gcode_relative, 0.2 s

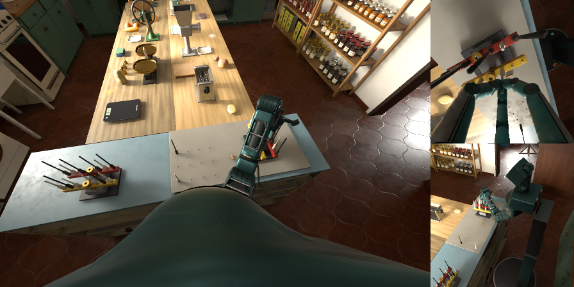R 490 -268 180, 0 0 -100, -62 78 0, 0, tips 0 -8 152, 7 4 152, -8 5 152. Base. Camera 98 -7 774, 53 -5 -85, -10 -100 0

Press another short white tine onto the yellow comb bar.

G91 G1 X-0.1 Y0.3 Z12.3 A0.0 B0.0 C0.0 S0.0
M100 (thumb) 0.0 -5.1 2.0
M100 (index) 7.0 4.0 3.0
M100 (middle) -7.2 4.1 3.1
